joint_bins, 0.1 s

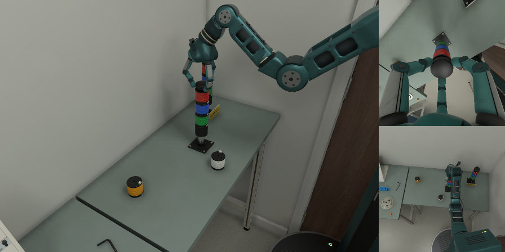R joints 19 38 92 11 -92 166, 587 -154 273, 0 0 -100, -100 2 0, 44, tips 0 -31 152, 27 15 152, -26 15 152. Torso joints 831. Camera 515 754 718, 11 -82 -56, -99 -13 -1

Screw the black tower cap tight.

128 128 128 128 128 128 76 128 126 128 130 128 128 126 128 128 128
